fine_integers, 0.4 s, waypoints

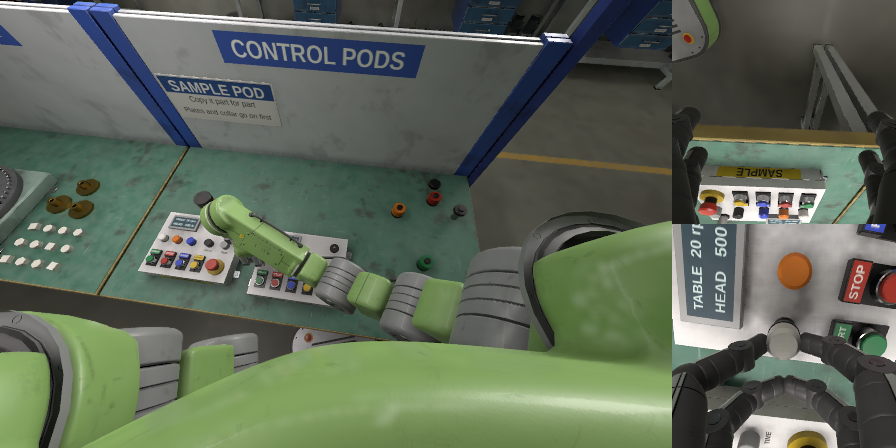R 389 194 87, 0 0 -100, -99 14 0, 19, tips 18 -17 146, 18 18 146, -18 5 141, -18 -5 141. L 151 576 124, 31 -9 -95, 28 96 0, 126, tips 18 74 147, 18 -74 147, -18 -74 147, -18 74 147. Base. Head -10 62. Camera 95 -8 777, 46 -8 -88, -18 -98 0
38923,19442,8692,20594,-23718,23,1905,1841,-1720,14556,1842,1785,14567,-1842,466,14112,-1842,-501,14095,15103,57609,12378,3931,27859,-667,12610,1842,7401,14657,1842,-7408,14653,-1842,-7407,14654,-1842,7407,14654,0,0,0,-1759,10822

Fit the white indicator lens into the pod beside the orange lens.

38923,19442,7492,20608,-23649,86,423,1841,1184,13054,1842,-2315,12166,-1842,-2038,12506,-1842,2002,12490,15123,57547,12423,3935,27877,-656,12610,1842,7401,14656,1842,-7410,14652,-1842,-7410,14652,-1842,7409,14653,5,1,-2,-1678,10798
